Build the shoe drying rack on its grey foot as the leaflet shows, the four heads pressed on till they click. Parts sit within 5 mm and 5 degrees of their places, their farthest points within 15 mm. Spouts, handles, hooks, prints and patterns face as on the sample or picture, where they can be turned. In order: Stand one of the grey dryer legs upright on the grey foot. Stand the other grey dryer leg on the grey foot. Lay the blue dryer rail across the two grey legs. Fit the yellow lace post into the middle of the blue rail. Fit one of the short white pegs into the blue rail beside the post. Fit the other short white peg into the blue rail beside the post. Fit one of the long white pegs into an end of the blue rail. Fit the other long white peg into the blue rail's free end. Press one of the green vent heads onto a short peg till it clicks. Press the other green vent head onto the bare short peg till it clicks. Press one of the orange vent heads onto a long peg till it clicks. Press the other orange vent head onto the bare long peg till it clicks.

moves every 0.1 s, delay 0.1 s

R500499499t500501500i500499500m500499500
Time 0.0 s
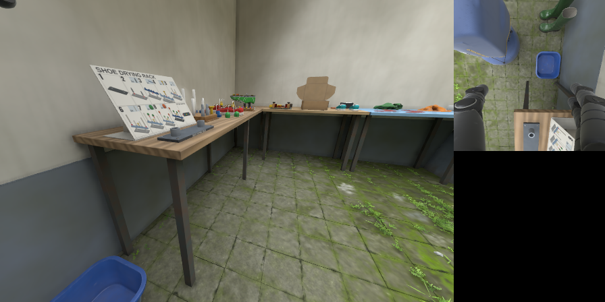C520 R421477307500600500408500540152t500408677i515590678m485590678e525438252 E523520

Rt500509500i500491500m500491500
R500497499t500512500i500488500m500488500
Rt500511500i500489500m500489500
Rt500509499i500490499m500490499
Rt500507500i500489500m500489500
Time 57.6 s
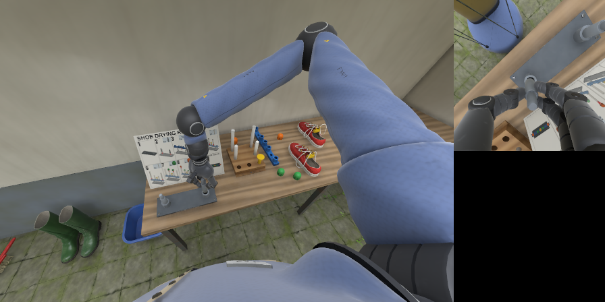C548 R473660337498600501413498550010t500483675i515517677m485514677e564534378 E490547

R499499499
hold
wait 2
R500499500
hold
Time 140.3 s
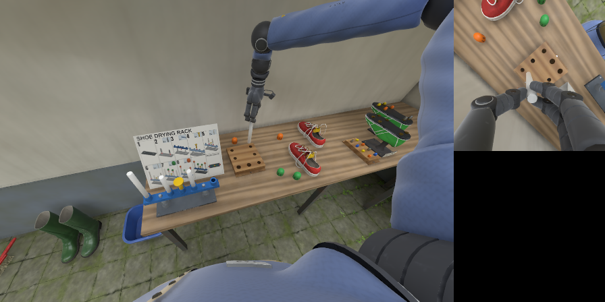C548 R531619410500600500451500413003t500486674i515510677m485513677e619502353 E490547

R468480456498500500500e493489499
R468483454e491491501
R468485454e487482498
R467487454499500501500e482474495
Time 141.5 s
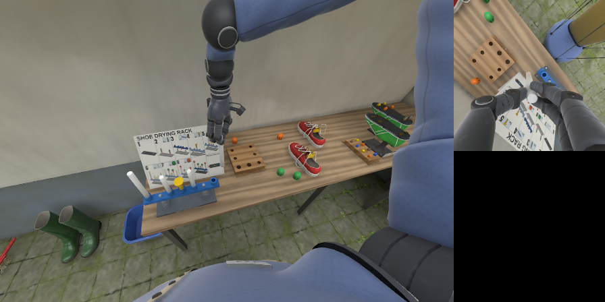C548 R491605353499600498451498413003t500486674i515510677m485513677e593483354 E490547

R482505475e485504507
R489505485e492505505
R496503493
hold
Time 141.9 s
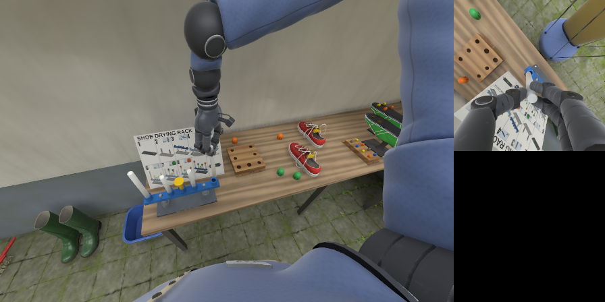C548 R485607344499600497451497413003t500486674i515510677m485513677e588483356 E490547

R499499499
hold
hold
hold
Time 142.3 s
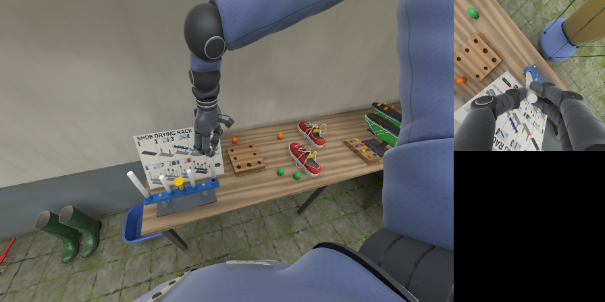C548 R485607344498600497451496413003t500486674i515510677m485513677e588483356 E490547

R499500499
hold
hold
hold
R499505497500500501500
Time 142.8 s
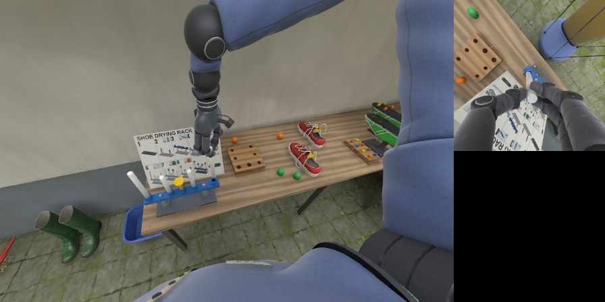C548 R485607344498600497451496413003t500486674i515510677m485513677e588484356 E490547

R499511495499500501500
R499512496
R499509498
R499509498
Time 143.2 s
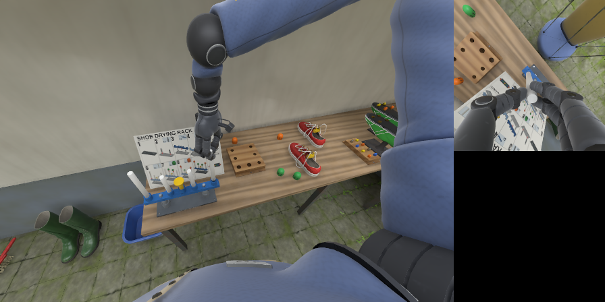C548 R485611343497600496451495413003t500486674i515510677m485513677e588487358 E490547

R499508498
R499505498
hold
hold
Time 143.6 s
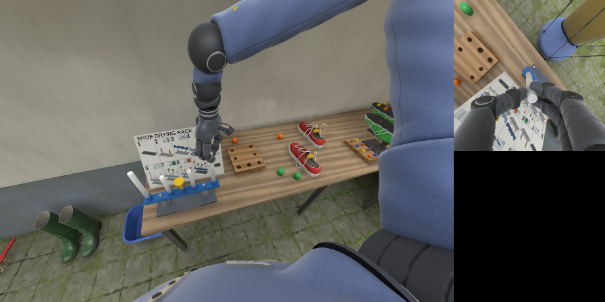C548 R485614343497600496451495413003t500486674i515510676m485513677e587489360 E490547

hold
R497507498501500499500
R495513498501500498500e487504506
R496516498e488506506
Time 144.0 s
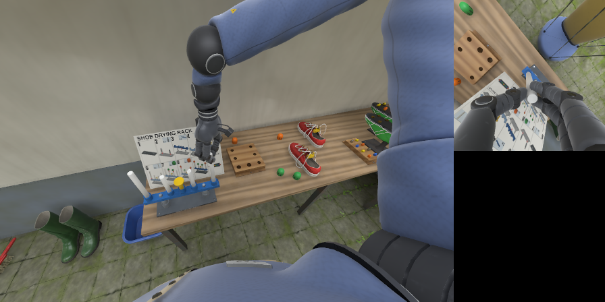C548 R484616343498600497451496413003t500486674i515510676m485513677e584490361 E490547

R498515498
R500510498
hold
hold
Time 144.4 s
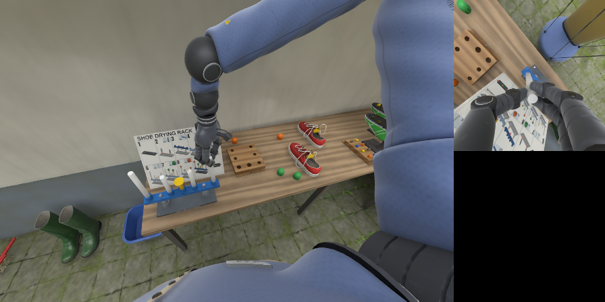C548 R484620342499600496451496413002t500487674i515510676m485513677e583491362 E490547

hold
R499501499t500529484i500478489m500476489
R499499499t500510496i500492497m500491497
R499499498t500499500i500501500m500501500
R499497498t500498500i500502500m500502500
R499489498t500497500i500503500m500503500
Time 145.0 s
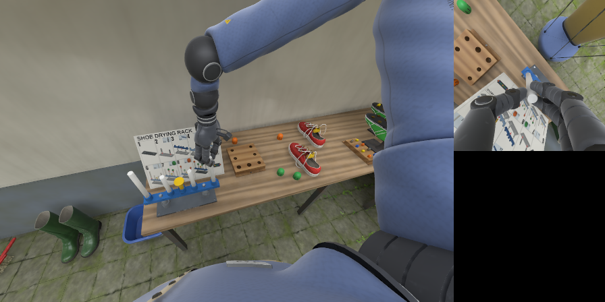C548 R484619342499600496451496413006t500484675i515511677m485515677e583491361 E490547

R500477499t500501499i500500499m500499499
R504466500t500497499i500505499m500503499
R510464502t500485501i500519501m500514500e522481483
R525476507t500481502i500522502m500518501e532489483
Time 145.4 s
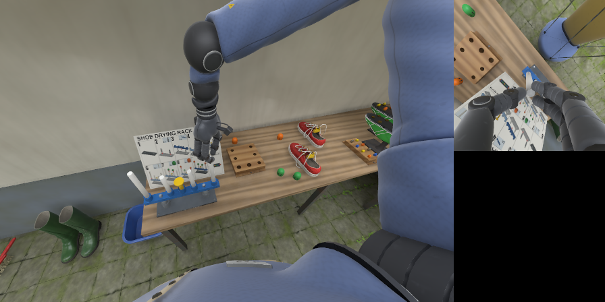C548 R485609343499600497451497413011t500482674i515514676m485517677e589484356 E490547

R538493512500500499500t500485502e542501487
R545509515e546514491
R546519515501500499500i500503500e545520493
R546525515e543524494
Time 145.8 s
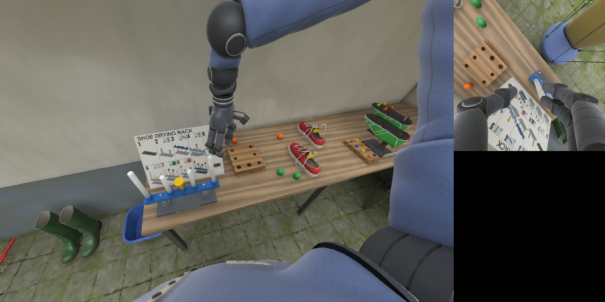C548 R501608348499600497451496413046t500465676i515534678m485534678e607488352 E490547

R544527514t500499500e542526494
R543530513e540526492
R542531512e539527491
R542531513e538528490
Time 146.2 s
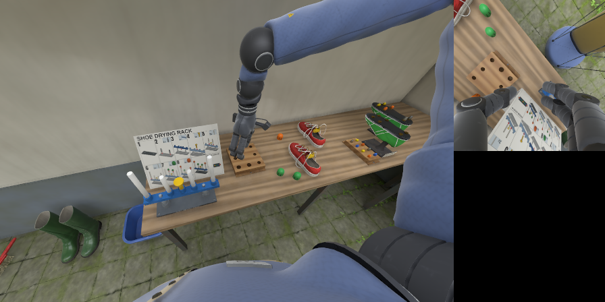C548 R521621355499600497451497413048t500464676i515534678m485534678e624498348 E490547

R542532513502500499500e538528489
R541534513e535530489
R540533512e534530487
R540534512e533530486
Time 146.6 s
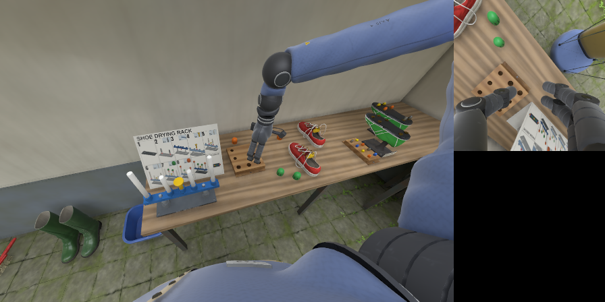C548 R539636361499600498451498413048t500464676i515534678m485534678e639511343 E490547

R540534513e530529485
R539535512e530528484
R539535512502501499500e529528483
R539535512e527527483
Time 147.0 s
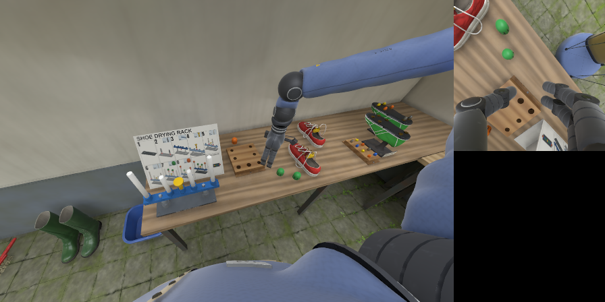C548 R556651366499600498451498413048t500464676i515534678m485534678e651522337 E490547

R539534512
R535532510e524534483
R530528509e521533484
R524522507e517528486
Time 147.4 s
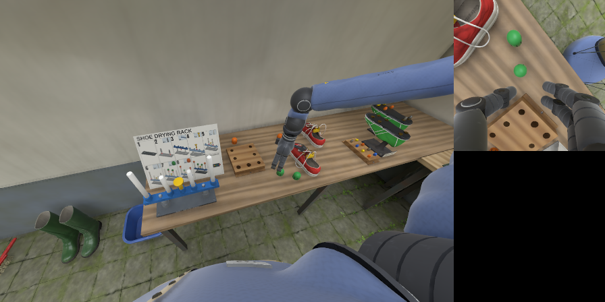C548 R572666372500600499451499413048t500464676i515534678m485534678e660535330 E490547

R517515505e514524488
R508507502e508516493
R502502500
hold
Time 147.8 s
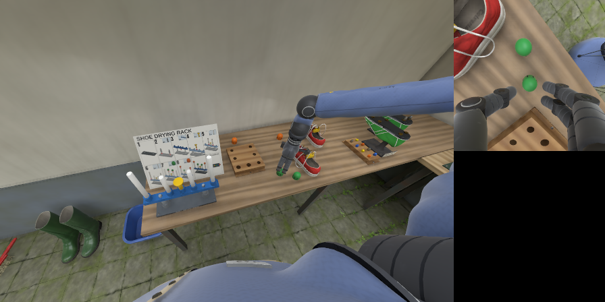C548 R578672374500600499451499413048t500464676i515534678m485534678e663541327 E490547

hold
hold
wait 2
R500498499
hold
